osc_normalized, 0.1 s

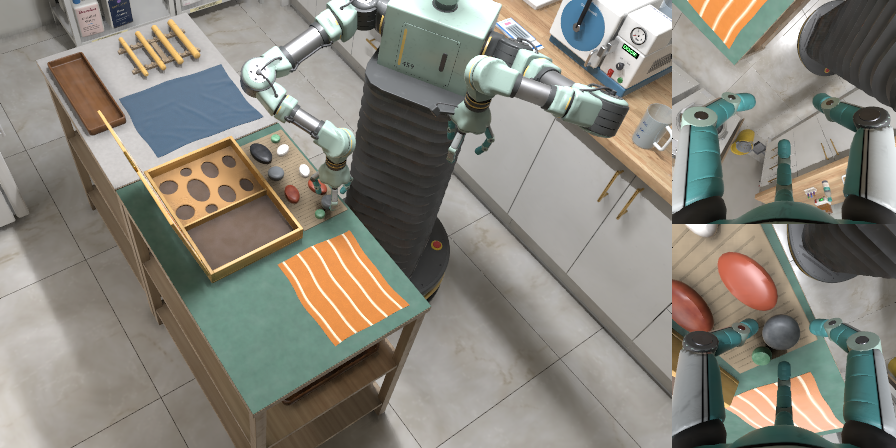R 372 -124 47, 0 0 -100, 1 100 0, 66, tips 0 -41 147, 35 21 147, -35 21 147. L 358 194 422, 0 0 -100, -64 -77 0, 73, tips 0 45 146, 39 -22 146, -39 -22 146. Base. Camera 1543 291 1604, -56 -19 -81, -42 90 9

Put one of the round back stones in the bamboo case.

[0.001, -0.003, -0.032, 0.000, 0.000, 0.000, 0.07, 0.000, 0.000, 0.000, 0.000, 0.000, 0.000, 0.000, 0.000, 0.000, 0.000, 0.000, 0.000, 0.000, 0.000, 0.000, -0.04, 0.000, 0.000, 0.000, 0.000, 0.000, 0.000, 0.000, 0.000, 0.000, 0.000, 0.000, 0.000]
